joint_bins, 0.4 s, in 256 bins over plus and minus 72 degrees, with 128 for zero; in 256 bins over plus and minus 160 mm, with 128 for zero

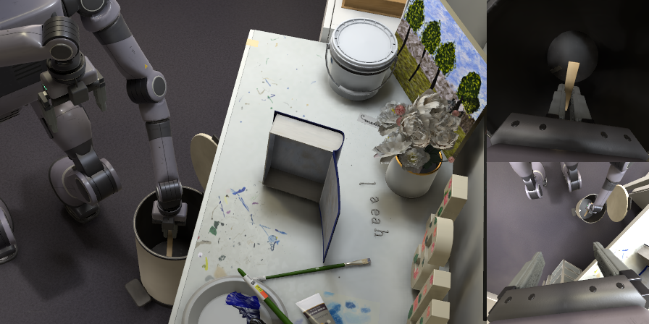R joints 133 -9 -102 57 -45 98 -115, 398 66 1020, 0 0 -100, 0 100 0, 94. L joints 23 19 -58 36 48 -40 -20, 364 280 290, 5 -4 -100, 60 80 0, 15. Torso joints 198. Camera 1287 -206 2141, -45 36 -82, 55 83 6

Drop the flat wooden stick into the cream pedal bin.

128 128 128 128 128 128 128 255 132 119 130 109 134 134 116 0 128
